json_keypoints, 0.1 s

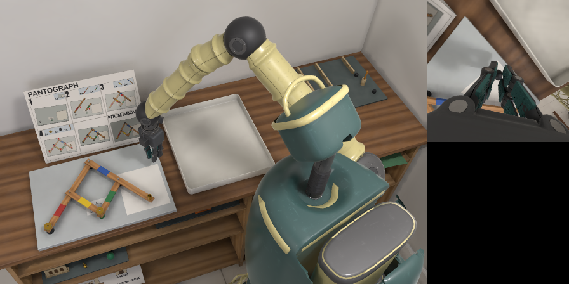R 678 142 98, 0 0 -100, -96 -26 0, 14. Base. Camera -315 590 1497, 51 -37 -78, -58 -81 1
{"arm": {"points": [678.0, 142.3, 218.1, 694.1, 146.4, 98.0, 661.5, 137.5, 98.1]}, "base": [0.0, 0.0, 0.000]}

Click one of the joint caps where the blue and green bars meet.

{"arm": {"points": [686.4, 194.0, 217.7, 700.5, 198.3, 97.8, 673.0, 189.2, 97.7]}}
